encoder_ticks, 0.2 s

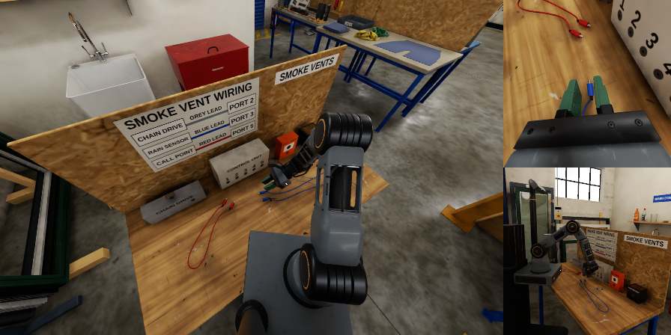R joints -1 47 113 56 63 21, 406 144 75, -31 74 -59, 92 39 0, 24. Torso joints 537. Base. Head 6 54. Camera 13 174 755, 58 6 -81, 10 -99 0
2041,2580,3329,2690,2769,2288,24,537,0,0,2048,2113,2667

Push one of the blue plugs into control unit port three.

2034,2627,3315,2711,2748,2258,20,537,0,0,2048,2112,2666
